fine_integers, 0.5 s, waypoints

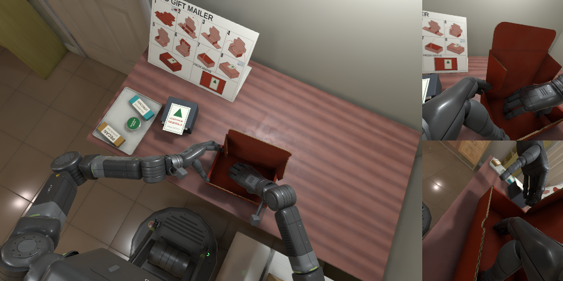R 441 -162 904, 10 1 -99, 19 98 3, 96, tips 15 -13 122, 21 105 124, 4 107 125, -13 107 121, -28 104 102. L 437 -37 1002, 6 -71 -71, -100 -3 -5, 96, tips 15 12 123, 20 -105 124, 4 -106 125, -13 -107 122, -27 -101 104. Base. Camera 273 -99 1870, 26 12 -96, 44 -90 1
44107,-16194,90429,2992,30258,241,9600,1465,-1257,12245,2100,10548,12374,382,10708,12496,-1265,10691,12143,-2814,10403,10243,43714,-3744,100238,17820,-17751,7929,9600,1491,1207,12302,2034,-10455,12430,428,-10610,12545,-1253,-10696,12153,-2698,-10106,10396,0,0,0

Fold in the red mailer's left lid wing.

43941,-16250,89241,3019,30391,179,9600,1677,-830,12341,2094,10546,12376,314,10919,12551,-1259,10665,12121,-2804,10397,10219,46589,-7576,100984,19004,-15936,7090,9600,1496,1210,12331,2304,-10179,12474,434,-10569,12546,-1248,-10692,12157,-2782,-10440,10175,1,-8,-4
